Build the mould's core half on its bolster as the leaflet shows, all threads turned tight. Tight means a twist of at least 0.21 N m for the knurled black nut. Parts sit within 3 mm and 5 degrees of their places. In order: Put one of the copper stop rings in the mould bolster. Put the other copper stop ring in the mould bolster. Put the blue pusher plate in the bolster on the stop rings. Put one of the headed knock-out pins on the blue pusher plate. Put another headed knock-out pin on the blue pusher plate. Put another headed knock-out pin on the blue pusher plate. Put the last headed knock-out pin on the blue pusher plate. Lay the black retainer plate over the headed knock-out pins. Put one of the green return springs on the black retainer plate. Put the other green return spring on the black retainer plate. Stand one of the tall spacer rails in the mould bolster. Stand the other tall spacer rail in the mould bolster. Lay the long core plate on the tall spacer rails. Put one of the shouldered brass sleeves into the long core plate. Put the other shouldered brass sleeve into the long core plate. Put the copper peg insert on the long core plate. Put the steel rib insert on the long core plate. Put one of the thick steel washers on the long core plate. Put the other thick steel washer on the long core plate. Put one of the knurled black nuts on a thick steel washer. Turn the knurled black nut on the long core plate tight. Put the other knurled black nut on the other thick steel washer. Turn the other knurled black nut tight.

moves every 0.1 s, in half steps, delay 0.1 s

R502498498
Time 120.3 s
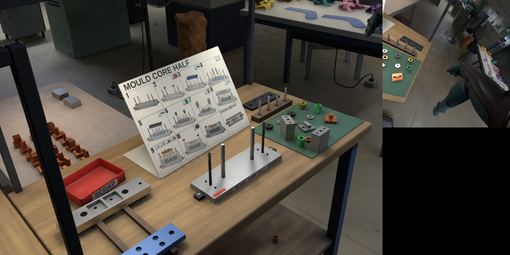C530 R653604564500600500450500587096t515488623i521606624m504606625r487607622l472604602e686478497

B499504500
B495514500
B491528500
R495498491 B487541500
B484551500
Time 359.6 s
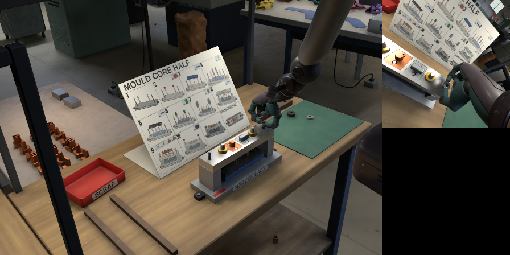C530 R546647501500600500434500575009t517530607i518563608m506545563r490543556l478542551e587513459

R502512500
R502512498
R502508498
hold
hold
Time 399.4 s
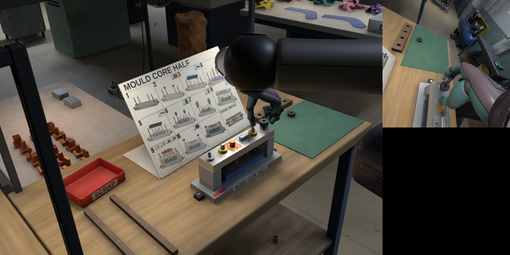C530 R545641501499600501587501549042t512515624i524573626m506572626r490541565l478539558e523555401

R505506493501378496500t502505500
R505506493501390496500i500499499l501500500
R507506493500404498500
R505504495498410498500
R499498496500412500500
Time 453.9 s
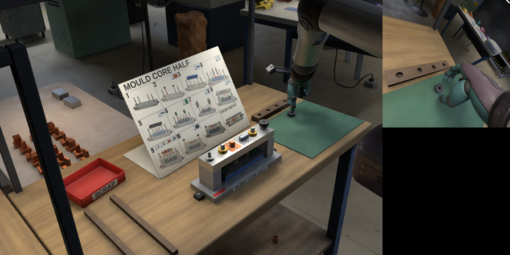C530 R583662563500600500517500599039t515520624i524573625m507574625r490541566l479539560e569554468

R500514500
R500528500
R500534498
R500532498
R502524498
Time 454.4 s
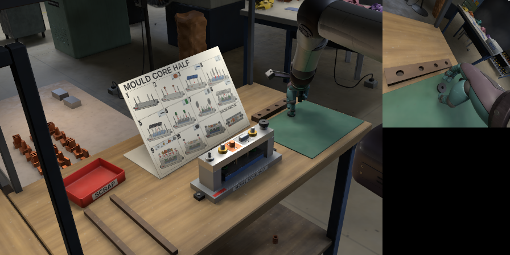C530 R582668563500600500517500599039t515520624i524573625m507574625r490541566l479539560e569559468

R502512498
hold
R500500498
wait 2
Rt500504500i500495500m500496500
hold
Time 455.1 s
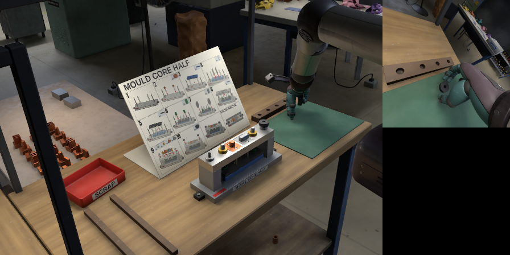C530 R582670563500600500517500599038t515520624i524573625m507573625r490541566l479539560e570561468

Rt500504500i500495500m500496500
Rt500504500i500495500m500496500
Ri500495500m500496500
Rt500503500i500495500m500496500
Rt500504500i500495500m500496500
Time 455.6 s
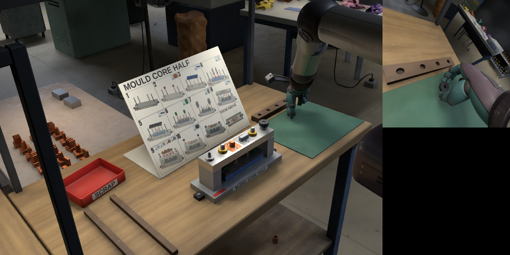C530 R582670563500600500517500599026t515525624i524565626m507566625r490541566l479539560e570561468

Rt500499500i500501500m500496500
Ri500501500m500495500
Rt501510498i499494498m499497499r500500499l500501499
Rt501519495i499490497m499495497r500500497l500500497
Rt501515497i499493498m499498498l501500497
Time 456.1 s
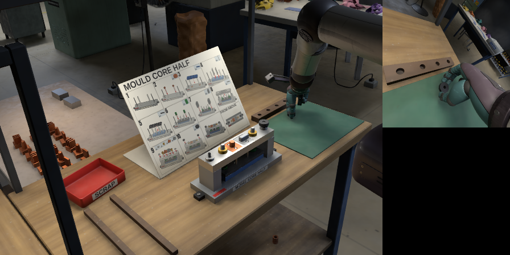C530 R582670563500600500517500599023t515526624i524563625m506564625r490541565l479539559e570561468

R502496498t501515496i499493498m500496498r500500497l501500497
R502484498t502516496i498491498m500494498r500500497l501501497
R501464496500498500500t502517495i498490497m500493497
R496426489500490500500t502517495i498489497m500492497r500500497l500500498
R487394480500480500500r500501497l500500498e519384495
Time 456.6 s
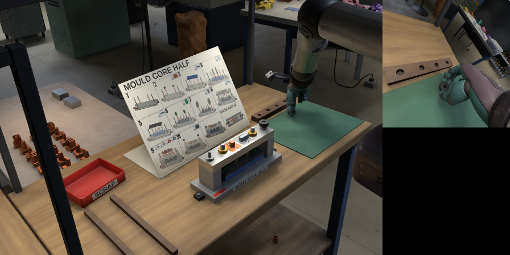C530 R582665562500600500515500599022t515527624i524564626m506564624r490541560l479540554e570555468

R474374460500462500500l500500498e565342498
R459374439498444500500r500501497l500501498e610330495
R443388420498424500500t502520494i498488496m499492497e653346495
R431402410500410502500t503524492i498486495m499490496r500501498l500501499e665384491
R420420401500396502500t503525492i498485495l500501499e659424490
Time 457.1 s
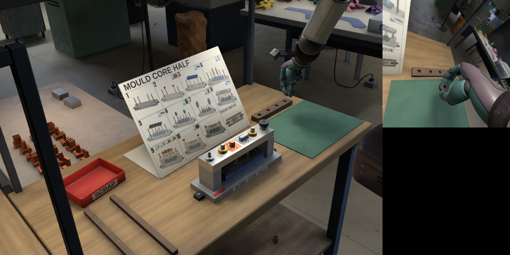C530 R572640549501600499472501596021t515527624i523563626m506563624r490542557l478541552e594522467

R413432392502388502500r500501499e635456490
R410448385502382502500r500501499
R411460381500382502500
R411472381498380502500
R411480381498380502500
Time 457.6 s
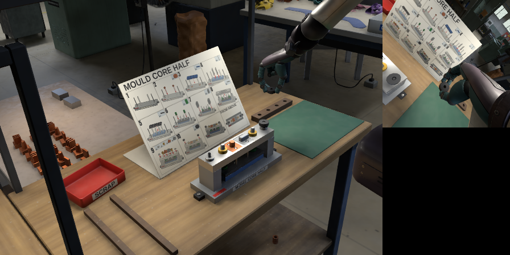C530 R552628525500600501408500540021t515527624i524563625m506563624r490543556l478541551e614515464

R411488381498380502500
R411494379498382502500
R411498379498382502500
R411502379498382500500
R411504379498382500500e399544513
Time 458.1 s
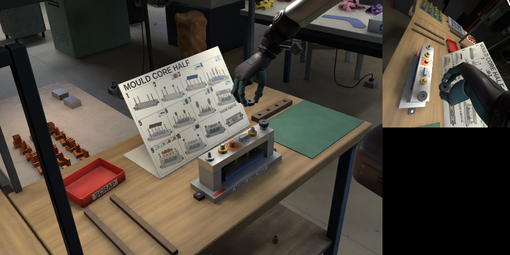C530 R532627500499600501412499452021t515527624i524563625m506563624r490543556l478541551e606521468

R411506379498382500500
R411508379498382500500
R413512381498382500500
R418522386500388500500
R423532395500398500500
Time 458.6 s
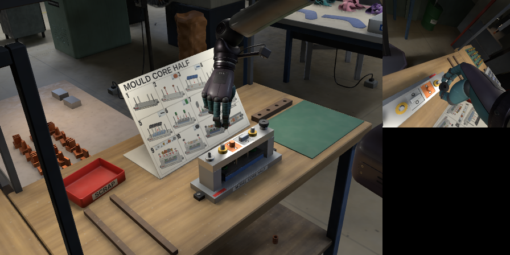C530 R512629474499600499484499401021t515527624i524563625m506563624r490543556l478541551e579532467

R445540423500426498500
R469542455500456498500
R491530482500482500500
R501516496t502519494i498488496m500493498l500501500
Rt502517495m500494498
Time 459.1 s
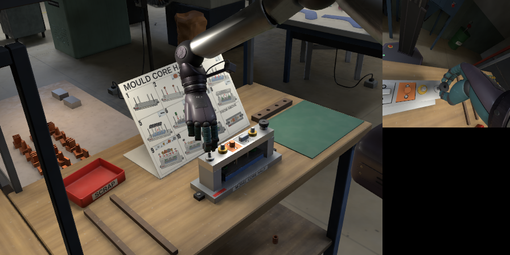C530 R504637464500600499519499402021t515527624i524563625m506563624r490543556l478542551e565541463

hold
hold
R504498499
R507500497500500498500
R507504495
R505508495500500498500
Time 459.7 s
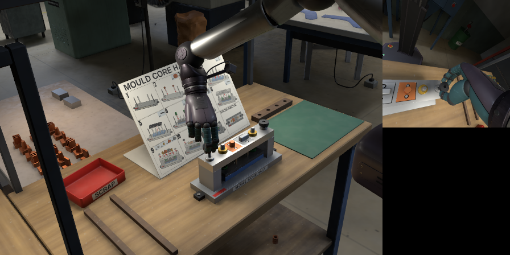C530 R504637463501600499519499402021t514527624i524563625m506564625r490543556l478542551e565541463

R503512496
R502512498
R504512501
R504512501t503519495
R502498498t503521493i498487495m500492497
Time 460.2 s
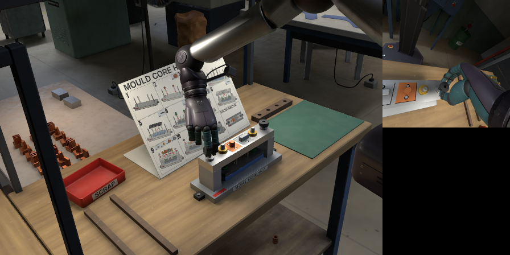C530 R504639463501600499519499402021t514527624i524563625m506564625r490543556l478542551e564542463

R504496501t504522493i498486495
hold
hold
R502498498
hold
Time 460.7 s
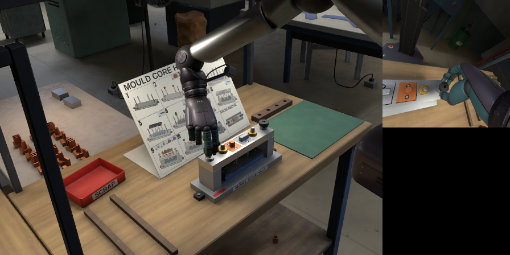C530 R504639463501600499519499402021t515527624i524563625m506563625r490543556l478542551e564542463

Rt503519494i497488496m500494497
R504494499t503518495m500494498
R504492499
Rt502518495
hold
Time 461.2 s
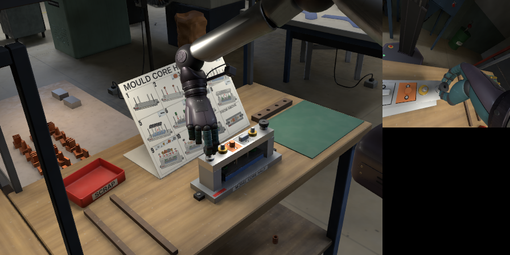C530 R504638463501600499519499402022t515527624i523563625m506563625r490543556l478542551e565542463

hold
hold
hold
R504496501
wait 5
R502500498500500498500
R502502498
